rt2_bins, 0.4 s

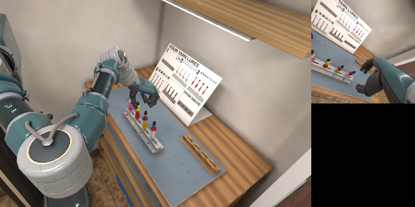R 477 -219 265, 0 -8 -100, 100 -4 0, 40, tips 15 19 125, 24 74 125, 6 74 125, -10 40 66, -22 39 59. Camera 239 -706 750, 39 65 -66, 89 -44 10

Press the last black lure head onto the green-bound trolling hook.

0 123 121 135 128 128 128 148 128 128 128 128 128 128 128 128 128 128 128 128 128 128 128
